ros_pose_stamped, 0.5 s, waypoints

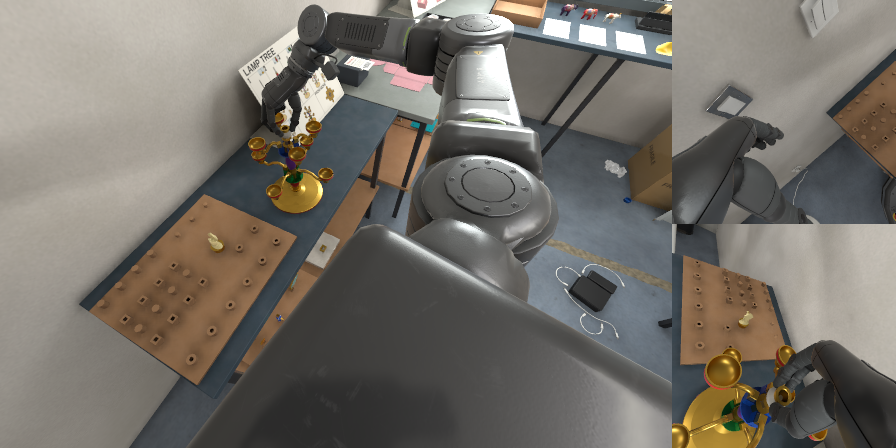R 464 -454 254, 2 2 -100, 52 85 2, 17, tips 15 31 124, 23 62 125, 5 64 125, -10 43 56, -22 42 51. L 445 241 541, -26 0 -97, -97 0 26, 96, tips 15 12 123, 21 -106 124, 4 -106 125, -13 -107 122, -28 -104 102. Base. Head -55 57. Camera 33 -59 699, 31 -44 -84, -82 -58 0
right_pose: {position: {x: 0.4638, y: -0.4536, z: 0.2543}, orientation: {x: 0.272, y: 0.962, z: 0.010, w: 0.006}}
right_gripper: {position: 0.0171}
right_thumb: {thumb_x: 0.0148, thumb_y: 0.0310, thumb_z: 0.1239}
right_index: {index_x: 0.0232, index_y: 0.0619, index_z: 0.1250}
right_middle: {middle_x: 0.0053, middle_y: 0.0642, middle_z: 0.1250}
right_ring: {ring_x: -0.0105, ring_y: 0.0432, ring_z: 0.0559}
right_little: {little_x: -0.0222, little_y: 0.0421, little_z: 0.0506}
left_pose: {position: {x: 0.4450, y: 0.2409, z: 0.5411}, orientation: {x: 0.701, y: -0.701, z: -0.093, w: 0.093}}
left_gripper: {position: 0.0960}
left_thumb: {thumb_x: 0.0150, thumb_y: 0.0120, thumb_z: 0.1231}
left_index: {index_x: 0.0211, index_y: -0.1056, index_z: 0.1242}
left_middle: {middle_x: 0.0040, middle_y: -0.1062, middle_z: 0.1253}
left_ring: {ring_x: -0.0126, ring_y: -0.1069, ring_z: 0.1215}
left_little: {little_x: -0.0281, little_y: -0.1044, little_z: 0.1022}
base: {forward: 0.0000, left: 0.0000, turn_left: 0.000}
head: {pan: -0.958, tilt: 0.994}

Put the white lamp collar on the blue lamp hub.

right_pose: {position: {x: 0.4641, y: -0.4534, z: 0.2487}, orientation: {x: 0.272, y: 0.962, z: 0.005, w: 0.003}}
right_gripper: {position: 0.0024}
right_thumb: {thumb_x: 0.0155, thumb_y: 0.0490, thumb_z: 0.1179}
right_index: {index_x: 0.0218, index_y: 0.0523, index_z: 0.1220}
right_middle: {middle_x: 0.0060, middle_y: 0.0554, middle_z: 0.1217}
right_ring: {ring_x: -0.0107, ring_y: 0.0434, ring_z: 0.0558}
right_little: {little_x: -0.0219, little_y: 0.0421, little_z: 0.0505}
left_pose: {position: {x: 0.4449, y: 0.2416, z: 0.5411}, orientation: {x: 0.702, y: -0.701, z: -0.094, w: 0.091}}
base: {forward: 0.0001, left: -0.0004, turn_left: 0.000}
head: {pan: -0.955, tilt: 0.993}
